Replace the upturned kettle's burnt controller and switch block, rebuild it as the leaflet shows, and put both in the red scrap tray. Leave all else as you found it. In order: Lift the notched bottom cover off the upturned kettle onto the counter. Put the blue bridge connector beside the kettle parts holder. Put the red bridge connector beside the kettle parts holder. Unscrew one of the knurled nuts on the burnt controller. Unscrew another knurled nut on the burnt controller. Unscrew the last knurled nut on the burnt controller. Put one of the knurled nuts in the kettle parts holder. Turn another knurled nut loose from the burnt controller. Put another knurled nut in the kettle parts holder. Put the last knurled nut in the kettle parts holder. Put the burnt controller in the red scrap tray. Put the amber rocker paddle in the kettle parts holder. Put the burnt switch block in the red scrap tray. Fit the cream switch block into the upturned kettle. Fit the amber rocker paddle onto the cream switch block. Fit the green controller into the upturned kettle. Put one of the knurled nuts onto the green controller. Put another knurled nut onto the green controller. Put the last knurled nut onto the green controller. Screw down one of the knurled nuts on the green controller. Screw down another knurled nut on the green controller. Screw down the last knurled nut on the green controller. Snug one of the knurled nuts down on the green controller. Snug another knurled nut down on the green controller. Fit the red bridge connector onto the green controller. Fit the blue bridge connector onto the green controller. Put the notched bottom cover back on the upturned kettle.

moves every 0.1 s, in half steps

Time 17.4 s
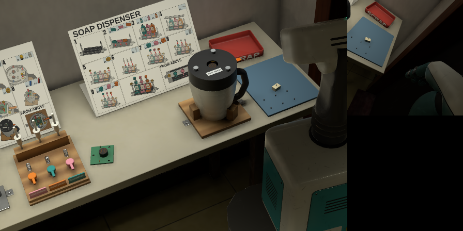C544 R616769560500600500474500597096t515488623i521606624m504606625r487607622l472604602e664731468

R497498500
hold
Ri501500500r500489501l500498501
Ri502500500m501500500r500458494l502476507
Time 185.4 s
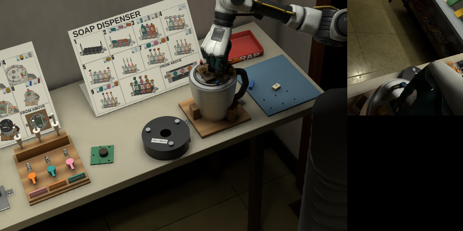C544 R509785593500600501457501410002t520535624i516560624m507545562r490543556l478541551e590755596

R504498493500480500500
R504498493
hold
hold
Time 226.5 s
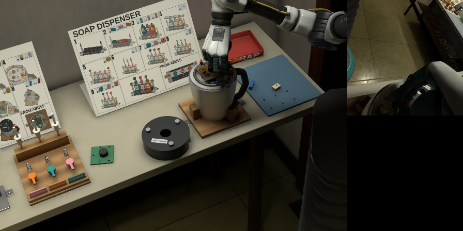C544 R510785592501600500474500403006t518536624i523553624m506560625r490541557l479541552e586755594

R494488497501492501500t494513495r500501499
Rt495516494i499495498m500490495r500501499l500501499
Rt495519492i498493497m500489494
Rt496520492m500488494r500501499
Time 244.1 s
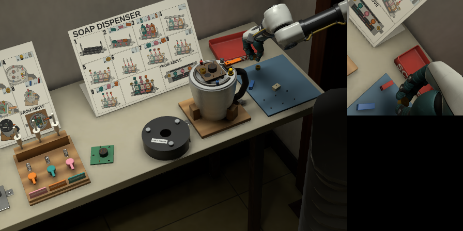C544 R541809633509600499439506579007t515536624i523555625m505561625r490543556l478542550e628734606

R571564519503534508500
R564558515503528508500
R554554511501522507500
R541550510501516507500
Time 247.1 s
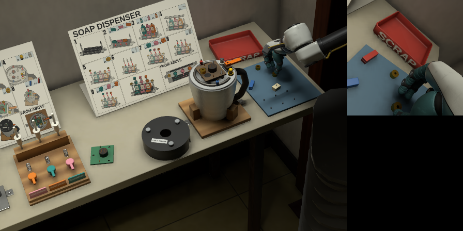C544 R555822638501600500459500591024t515527624i524567625m506566625r490540566l479539559e637739599

R455410483511512494500
R439406476513518499500
R428402471513522504500
R423402466510524507500
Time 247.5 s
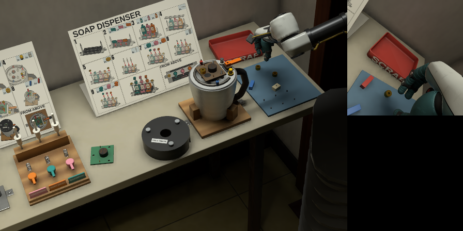C544 R544804634502600509469492595024t515527624i524567625m506566625r490540566l479539559e631740601

R419404459507524507500
R415408455504524507500
R411414448501522504500
R409424444497520503500
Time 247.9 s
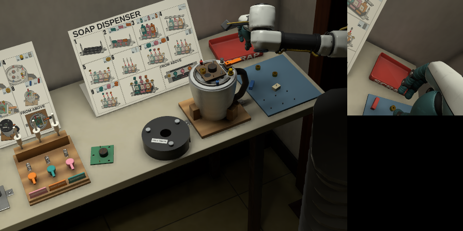C544 R528785626498599512486488598024t515527624i524567625m506566625r490540566l479539559e608766584

R408440434494516503500
R411458426493510501500
R418476421492506500500
R426492424492502500500
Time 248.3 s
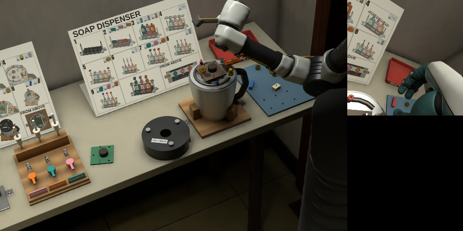C544 R512777614498600508494492600024t515527624i524567625m506566625r490540566l479539559e576774562

R437502430492500500500
R449506438493498499500
R456506448494496497500
R463508455496496499500
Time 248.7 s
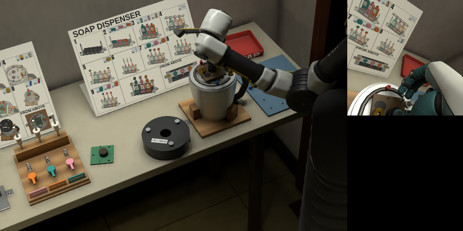C544 R499778599500600502493498600024t515527624i524567625m506566625r490540566l479539559e564772548

R473510465496496499500
R483512475
R491506486
hold
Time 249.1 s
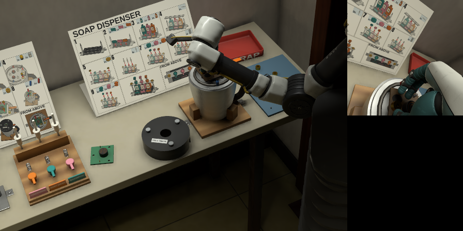C544 R494780594501600500492500600024t515527624i524567625m506566625r490540566l479539559e561771543

hold
R503498497
hold
R503502497
R504508496
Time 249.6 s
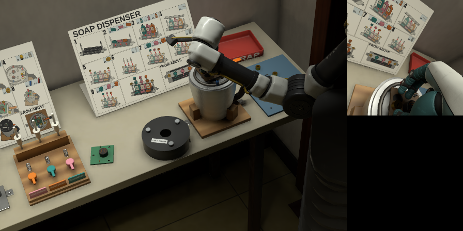C544 R494781594500600500492500600024t515527624i524567625m506566625r490540566l479539559e561771543

R504514496499500501500
R503516497
R501512499
R500510497
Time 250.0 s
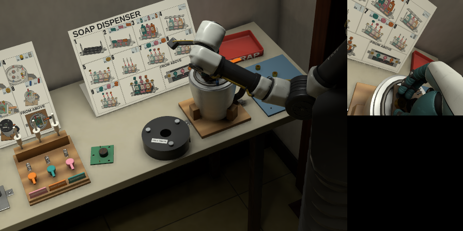C544 R495784593500600499492501600024t515527624i524567625m506566625r490540566l479539559e563772543

R501504496t500509500i500491500m500495500
hold
Rt500503500i500496500m500495500
Rt500498500i500497500m500495500
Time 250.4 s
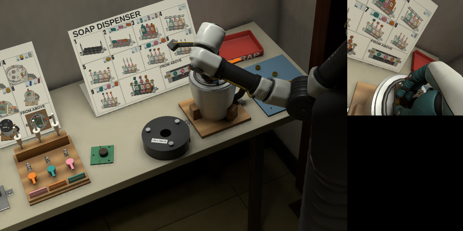C544 R495785593500600499492501600013t515533624i524560625m506562625r490540566l479539559e563773542

R501498499t500506498i499497499m500497499
Rt502521493i498489497m500491496r500500498l500501498
Rt503529488i498486494m499488493r500500497l501500497
Ri498487495l501501497
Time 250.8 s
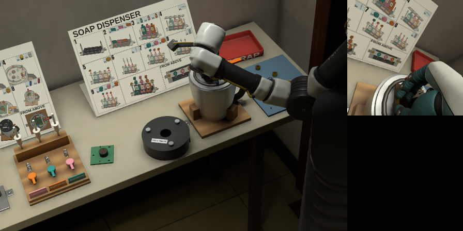C544 R495785593500600499492501600009t516535624i524558625m506560625r490540564l479539558e563773542

R501496499500496500500i498487495m499488494r500500497l501501497
R501496499500488500500t503526489i497487495r500500497
R501496499500468500500l500500498
R501496499500442500500m500490496r500500497l500500498
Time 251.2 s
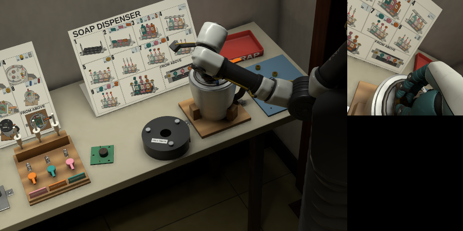C544 R495785593500600499482501598007t515536623i524557625m505559624r491540561l479540555e565774543

R501496499500422500500t503524490i497488495l500500498
R501496499500414500500r500501497l500501498
R501496499501412501500t503526489i497487495l500501498
R501496499501414501500t503527488i497486494m500489495
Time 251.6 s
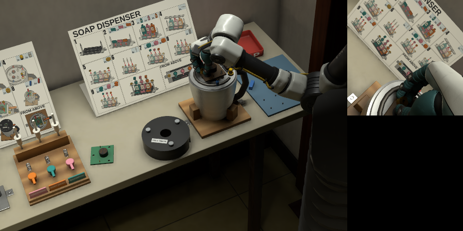C544 R495785593501600499432501573007t515536624i524558625m505558624r491541558l479541552e576777552

R501496499500412500500t503528488r499501499
R500496497500412500500t503527488r499501499l500501499
R500494497499430501500t504526489
R500490497499464501500t504524490i497487495m500490495r500501499
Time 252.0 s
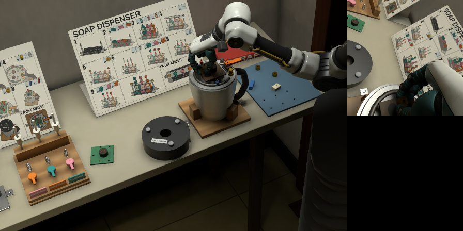C544 R495785593501600500403501524007t514536623i524557625m505559625r490542557l478542551e587773571

R500488497
hold
Rt503516494i498491496m501493497r500501499
Rt503515495i498491497m501494498
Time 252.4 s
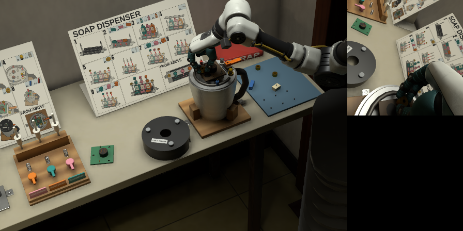C544 R495784593501600500402501520007t514536623i524558625m506559625r490542556l478542551e587772573

hold
Rm500493497
hold
R501498496
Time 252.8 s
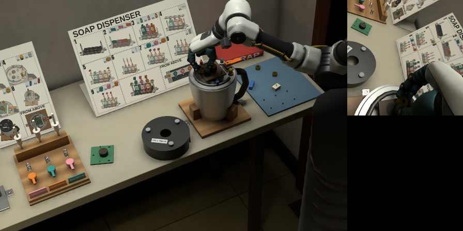C544 R495784593501600500402501520008t514536624i524558625m506560625r490543556l478542551e588772573

hold
hold
hold
R501492496
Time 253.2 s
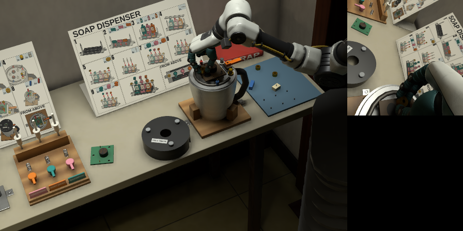C544 R495784593501600500402501520008t514536624i524558625m506560625r490543556l478542551e588772573

R501486496
R500480497t504516494i498490496
R501476499t504515495
R501482499
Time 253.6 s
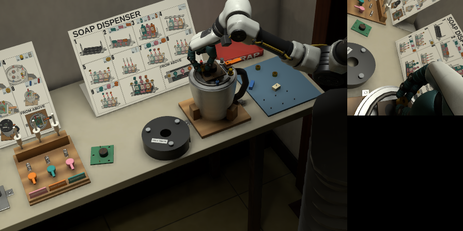C544 R495781593501600500402501520008t515536624i524558625m507560625r490543556l478542551e587771574

Rt503516494
hold
hold
R509486511500506500500t504517494
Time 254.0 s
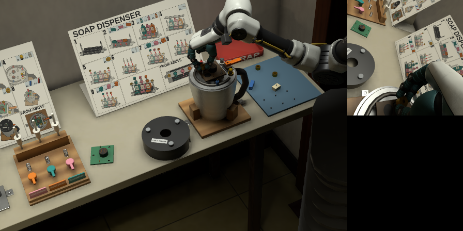C544 R495781593501600500402501520008t515536624i524558625m507560625r490543556l478542551e587771574

R519474530503514500500
R531470551504526501500
R541476566506534500500
R553490580507542499500
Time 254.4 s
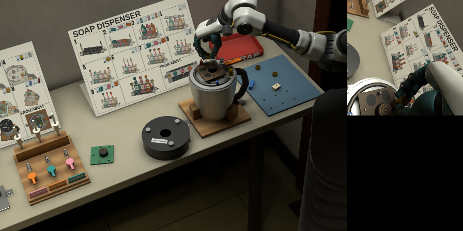C544 R501776603501600502407500535008t515536624i524558625m507560625r490543556l478542551e593766584

R563504590507546499500
R570528592504548496500
R573548589501548496500
R573566580501544496500
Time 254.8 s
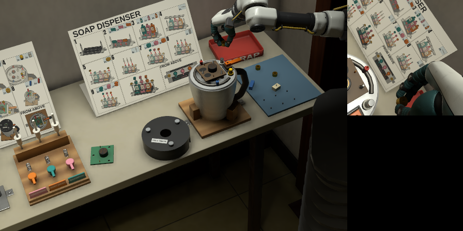C544 R515781622504600504423501564008t515536624i524558625m507560625r490543556l478542551e610752598

R574574573500540497500
R575578566500534497500
R575580563500530500500
R578582560500526500500
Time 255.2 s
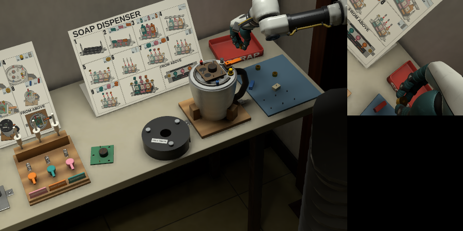C544 R528795635506600503439502579008t515536624i524558625m507560625r490543556l478542551e622741604

R579580556499522501500
R575574549500518503500
R568568542499514504500
R561564535497512506500
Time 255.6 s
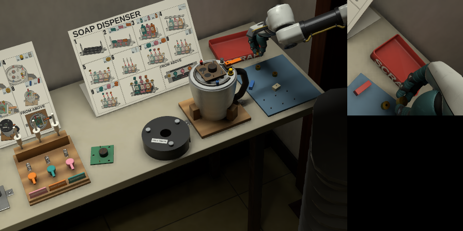C544 R545814647505600501453502588008t515536624i524558625m507560625r490543556l478542551e629737604

R551558528497510506500
R540554520500508506500t503518493i498489496m499493497
R527548513t503519493m499492497
R514540506500502503500t503518493m499493497
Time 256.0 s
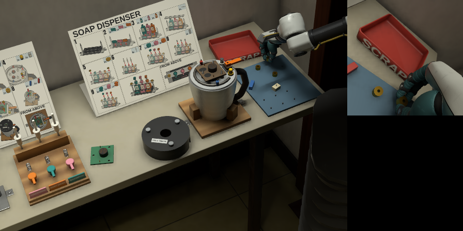C544 R554826652501600499457501590008t515536624i524558625m506560625r490543556l478542551e631744598

R504532501m500493497
R500518497
Rt502513496i498492497m500495498
R500498497t501504499i499497499m500498499
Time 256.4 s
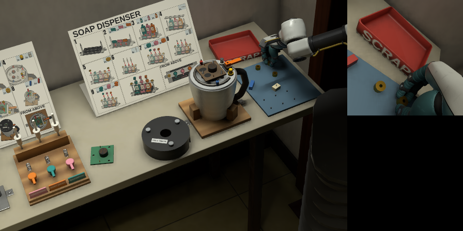C544 R554830652500600499458501591008t515536624i524558625m506560625r490543556l478542551e631749595

R500496497t500499500i500501500m500501500
Rt500497500i500503500m500503500
R499494499t500496500i500505500m500505500
Rt501494500i500508500m500507500r500498504l500498504
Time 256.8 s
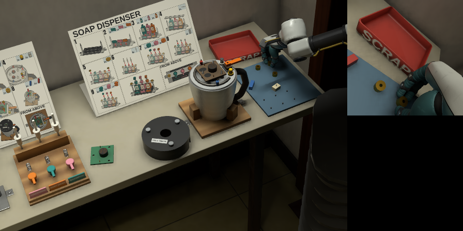C544 R555830652500600499458501591014t515533624i524561625m506563625r490543556l478542551e631748595

Ri500506500m500504500r500499503l500499503
Ri500503500r500498507l501498506
Rm501500500r500499504l500500503
Rt500499500l500500503
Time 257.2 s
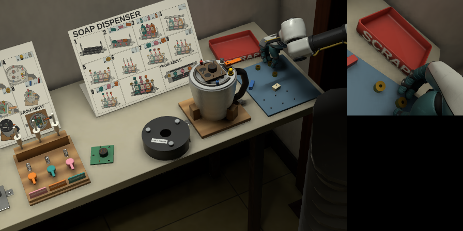C544 R555830652500600499458501591024t515528624i524567625m506567625r490541562l479540556e631748596

Rr500500502l500500502
Rr500500502
Rr500500502
Rr500500502l500500501
Rr500500502
Rl500499501
hold
Rl501499501
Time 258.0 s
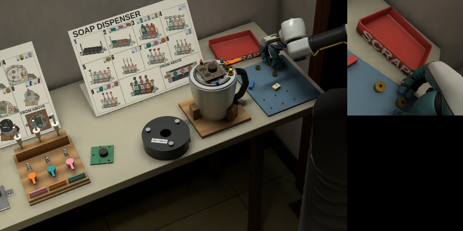C544 R554830652500600499458501591024t515527624i524567625m507567625r490540566l478539559e631748596

R497484500
R497464500
R490444496500498497500t500496500i500503500m500503500
R479430487501494493500
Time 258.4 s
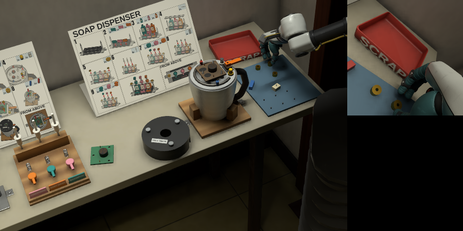C544 R554824652501600499457501590025t515527624i524567625m507567625r490540566l479539560e632741600

R456422476501488493500
R436418465500482492500
R422418454499476490500
R413418445497470492500
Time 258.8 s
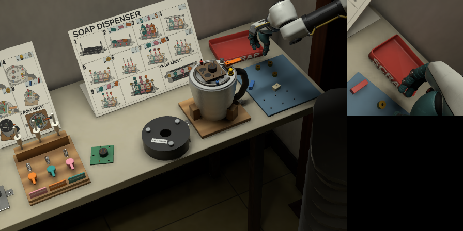C544 R543808646506600500447503585031t515524624i524569625m507570625r490540566l479539560e626728609

R413420440496462496500
R416420437494454497500
R419422434496448496500
R422424428494442497500
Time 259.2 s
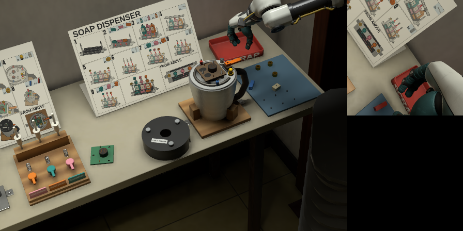C544 R526793634510600500425508565031t515524624i524569625m507570625r490540566l479539560e620729610

R426428424494436500500
R436434425499434501500
R443444424497432503500
R450456425497432503500
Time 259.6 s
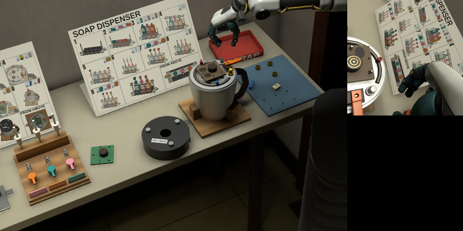C544 R513780619509600501404509525031t515524624i524569625m507570625r490540566l479539560e612738607

R457470427497434506500
R463484427496436507500
R470496431496440507500
R476504439496446507500
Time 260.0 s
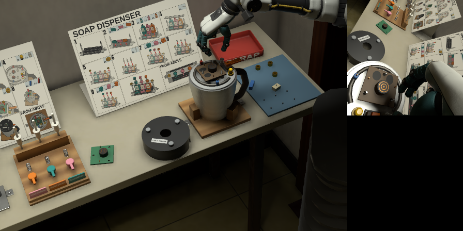C544 R505776604504600502402505480031t515524624i524569625m507570625r490540566l479539560e603748602

R484510453496458504500
R490514468496472504500
R493512479497484503500
R499506490
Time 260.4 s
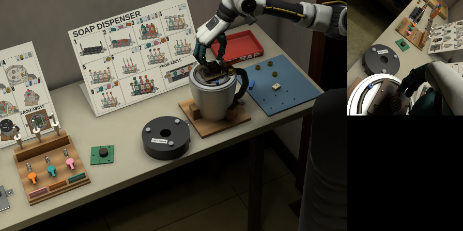C544 R502779597501600500409501458031t515524624i524569625m507570625r490540566l479539560e598753598

hold
hold
hold
R500498497
hold
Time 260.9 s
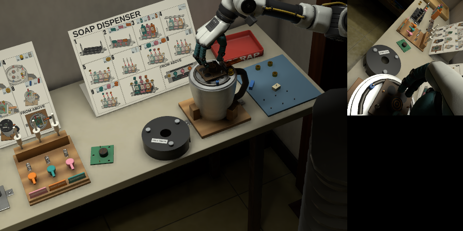C544 R502779597501600500409501458031t515524624i524569625m507570625r490540566l479539560e598753598

R500506497
R501518499
R503524497501500501500
R500522497
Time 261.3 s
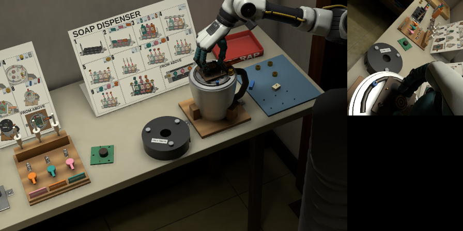C544 R502783597501600501409501458031t515524624i524569625m507570625r490540566l479539560e599754597

R500516497
R500510497
Rt500504500i500495500m500495500
Ri500496500
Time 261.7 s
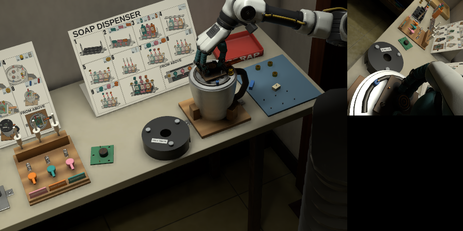C544 R502785597500600501409500458027t515525624i524568625m507567625r490540566l479539560e599756595

R501500499i500496500m500495500
Rt500499500i499500500m499500500
Rt501512497i499494499m499495498r500500498l500500498
Rt502525492i498488496m499489495r500500497l500500497
Rt503533487i498484494m500484493l501500497
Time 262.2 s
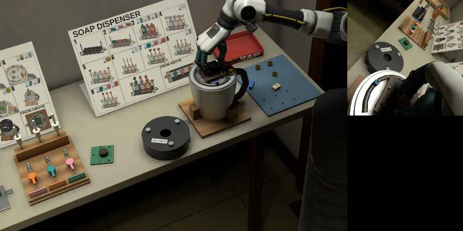C544 R502785597500600500409500458020t515529624i523564625m506564624r490540564l479539558e599756596

Rr500500497l501501497
Rt503531487i498484494m500484493r500500497
R500496497i498484495l500500498
R500490497r500500497l500500498
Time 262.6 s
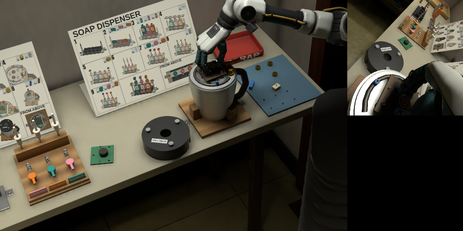C544 R502785597500600501409501458019t516530623i524564625m507564625r490540561l479540555e599756596

R500486497t502528489i498486496m499485494l500500498
R500480497t502526490m499486494r500500497l500501498
R500476497t502523492i498488496m499487495l500501498
R500474497t501521493i498489496m499488495r499501498
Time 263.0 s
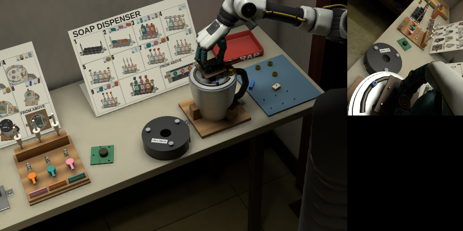C544 R502782597500600501409501458020t516530624i524564625m507564625r491540558l479540552e599754597

R500474497t501519494i498490497m499489496l500501499
R500480497t501518494i498491497m499490496l500501499
Rt502517495i498492498r500501499
Rm500491497
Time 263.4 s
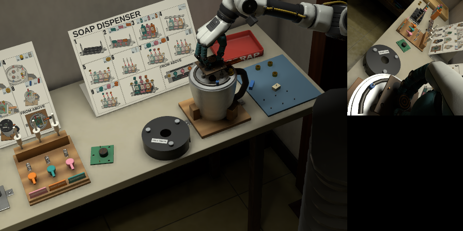C544 R503779597500600501409501458020t515529624i524564625m506564625r490541557l478542551e599752598

Rt502519494i498491497m500490496r500502499
hold
R500494500
R499484513501508499500t502521493i498490497m500489496
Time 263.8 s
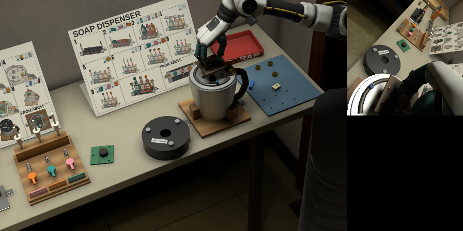C544 R502779598501600501409501458020t515529624i524564625m506564625r490543556l478542551e599752599

R499474530501516499500t502523492i498489496m500488495
R500472551501526499500
R502474569501536499500
R505484589499548499500
